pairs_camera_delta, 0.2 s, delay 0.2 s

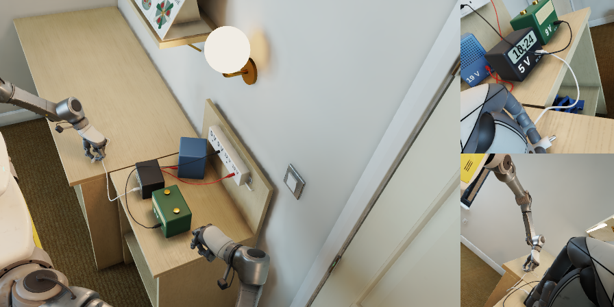R -107 279 1288, -50 34 80, -52 -85 3, 0, tips 22 48 87, 19 51 134, 6 47 80, -11 43 71. L -561 22 1771, -16 76 62, -95 -30 12, 0, tips 18 -42 122, 19 -62 122, 7 -47 70, -11 -45 62. Base. Camera 2153, 13 -68 -73

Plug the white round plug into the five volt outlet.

R: position x=+0 y=+0 z=+0 thumb thumb_x=+0 thumb_y=+1 thumb_z=+0 index index_x=+0 index_y=+0 index_z=+0 middle middle_x=+0 middle_y=+0 middle_z=+0 ring ring_x=+0 ring_y=+0 ring_z=+0 | L: position x=+13 y=-34 z=-36 rotation rx=-0.4 ry=+12.0 rz=+9.1 grip=+1 thumb thumb_x=+3 thumb_y=-21 thumb_z=-11 index index_x=+5 index_y=+21 index_z=-12 middle middle_x=+0 middle_y=-1 middle_z=-2 ring ring_x=+0 ring_y=-2 ring_z=-2
